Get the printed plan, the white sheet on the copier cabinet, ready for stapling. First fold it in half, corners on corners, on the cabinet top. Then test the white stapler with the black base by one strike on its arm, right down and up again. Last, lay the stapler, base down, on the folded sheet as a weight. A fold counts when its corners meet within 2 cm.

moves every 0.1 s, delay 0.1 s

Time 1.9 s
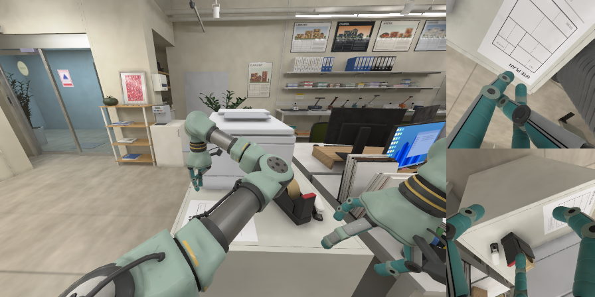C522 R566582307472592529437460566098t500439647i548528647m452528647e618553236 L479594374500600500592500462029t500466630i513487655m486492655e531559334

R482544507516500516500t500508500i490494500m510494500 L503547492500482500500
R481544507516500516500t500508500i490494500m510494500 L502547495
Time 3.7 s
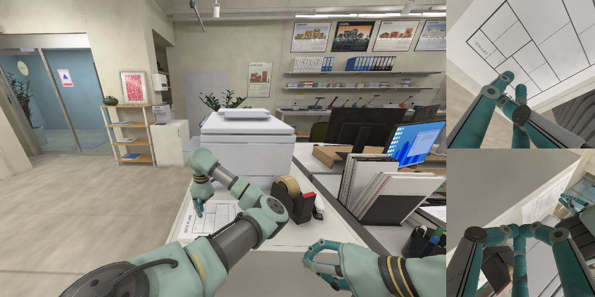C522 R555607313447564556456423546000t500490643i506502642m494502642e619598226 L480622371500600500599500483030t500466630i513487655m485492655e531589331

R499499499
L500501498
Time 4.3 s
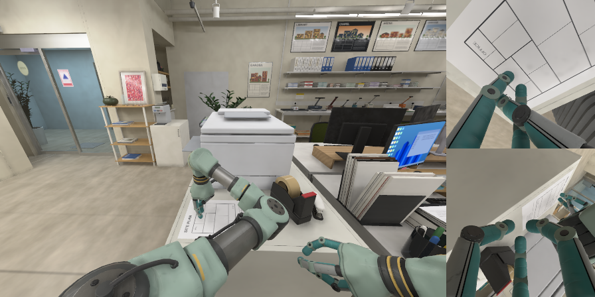C522 R554607313447564556456423546019t500482646i515509647m485509647e619598226 L480623371500600500599500483030t500466630i513487655m485492655e531589331

L499506499
L500506499
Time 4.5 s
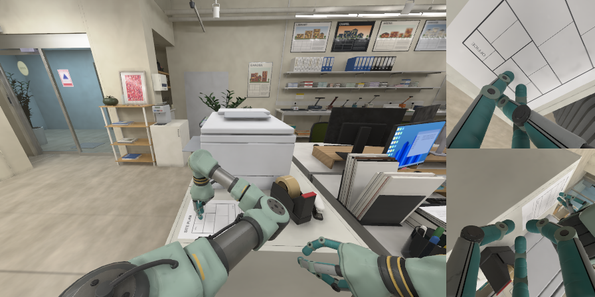C522 R554607313447564556456423546019t500482646i515509647m485509647e619598226 L480624371500600500599500483030t500466630i513487655m485492655e531589330

L500506499
L500505499
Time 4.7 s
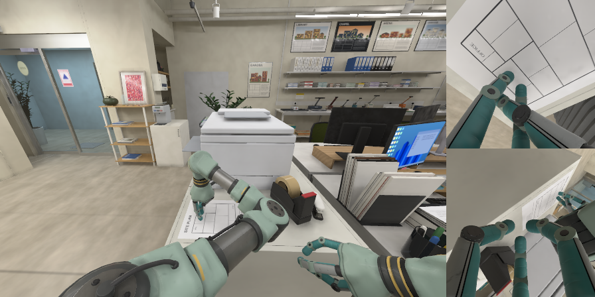C522 R554607313447564556456423546019t500482646i515509647m485509647e619598226 L480626371500600500599500483030t500466630i513487655m485492655e531591330

L500505499
L499505499
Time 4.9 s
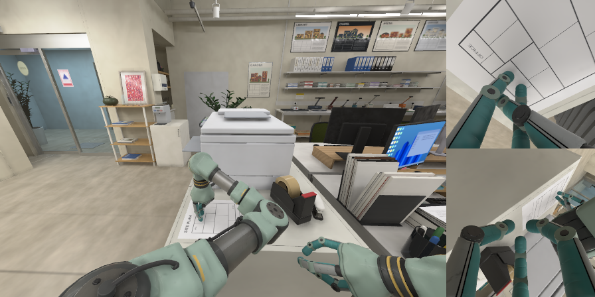C522 R554607313447564556456423546019t500482646i515509647m485509647e619598226 L480627371500600500599500483030t500466630i513487655m485492655e531592330

L499506499
L500499499i499501500
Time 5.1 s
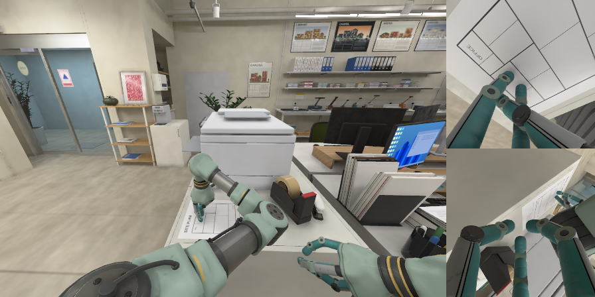C522 R554607313447564556456423546019t500482646i515509647m485509647e619598226 L480628371500600500599500483030t500466630i513488655m485492655e531593330

L500498499
Li499500500
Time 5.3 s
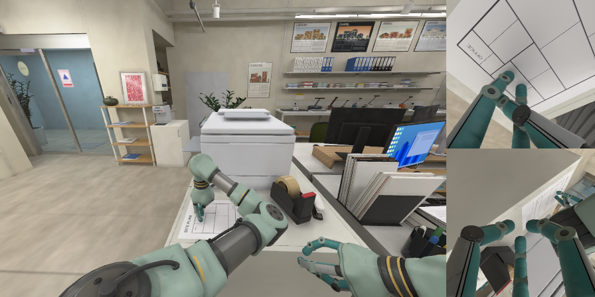C522 R554607313447564556456423546019t500482646i515509647m485509647e619598226 L480628372500600501599500483029t500466630i513488655m485493655e531593330

L499499499
hold
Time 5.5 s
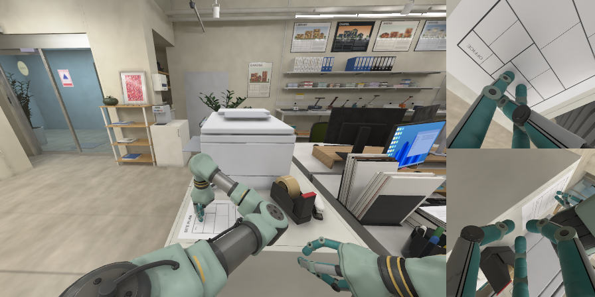C522 R555607313447564556456423546019t500482646i515509647m485509647e619598226 L480628371500600500599500483029t500466630i512488655m485492655e531593330

hold
L499500499
L498501499m500499501
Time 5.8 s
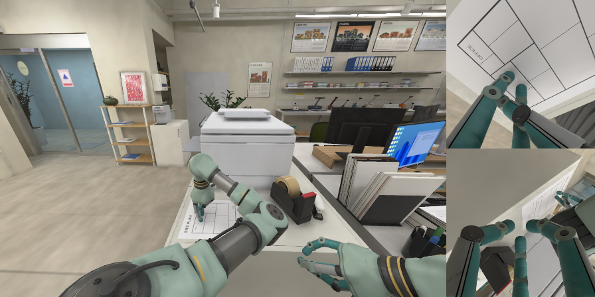C522 R554607313447564556456423546019t500482646i515509647m485509647e619598226 L480628371500600500599500483029t500466630i512488655m485493655e531593330

L490502499i500499500
L481502499
